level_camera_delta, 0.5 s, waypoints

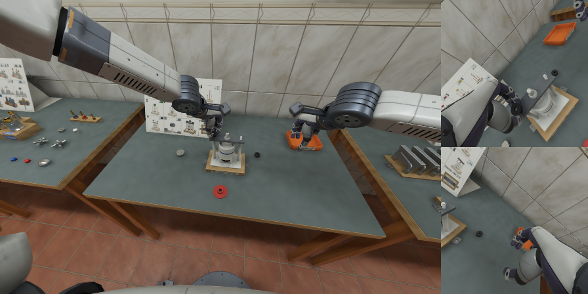R 273 350 381, 0 100 0, 13 0 99, 49, tips 15 15 124, 24 79 125, 6 79 125, -10 40 66, -22 39 59. L -27 363 442, 1 100 0, -44 0 -90, 20, tips 14 -28 124, 25 -62 126, 6 -64 126, -10 -42 56, -22 -42 51. Base. Head 3 45. Camera 542, 0 70 71, 100 0 0

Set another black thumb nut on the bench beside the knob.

R500500500500500500501t500500500i500500500m500501500r500500500l501500500 L499500500500401501485t502488497i498508498m500509497r500500501l500500500 B500500500 E499500
